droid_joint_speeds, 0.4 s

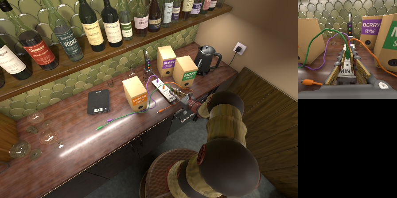R joints 43 2 96 59 110 69 21, 597 -188 99, 91 36 -20, 36 -93 1, 14. Torso joints 361. Base. Camera 44 167 921, 54 -17 -83, -29 -96 0

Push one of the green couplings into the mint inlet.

[0.02, 0.16, 0.00, -0.08, 0.01, 0.05, -0.06, 1.00, 0.000, 0.000, 0.000, 0.000]
